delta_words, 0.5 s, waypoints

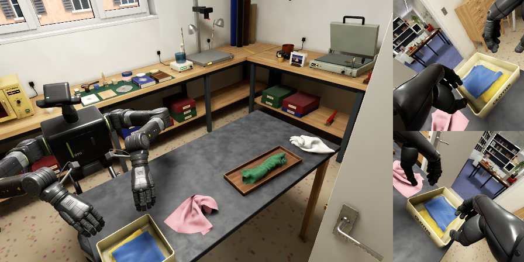R -391 659 492, 23 97 1, 84 -19 -52, 35, tips 15 22 124, 21 72 125, 4 72 126, -13 72 122, -27 74 109. L -254 665 570, -4 98 -19, -26 17 95, 32, tips 15 -23 125, 21 -70 126, 4 -71 126, -12 -70 122, -27 -73 110. Base. Camera 823, -4 54 84, 100 8 0

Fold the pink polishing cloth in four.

R left 60 up 17 away 99 tipaway 20 cw 6 tipright 14 open 1t500499500i500501500m500501500r500501500l500501500 L right 78 down 63 away 23 tipaway 12 ccw 32 tipright 2 open 1t500501500i500499500m500499500r500500500l500499500 B500500500
